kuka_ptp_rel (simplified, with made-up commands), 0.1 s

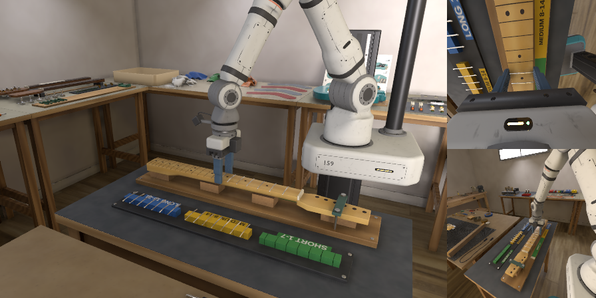R joints 44 29 121 0 29 -126, 382 -308 66, 1 -1 -100, -99 14 -1, 50. Torso joints 543. Base. Camera 1168 -18 456, -88 -32 -35, -35 94 0

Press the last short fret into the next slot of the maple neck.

PTP_REL {A1 0.05, A2 0.01, A3 -0.04, A4 0.05, A5 0.04, A6 -0.09}
GRIP(39.9)
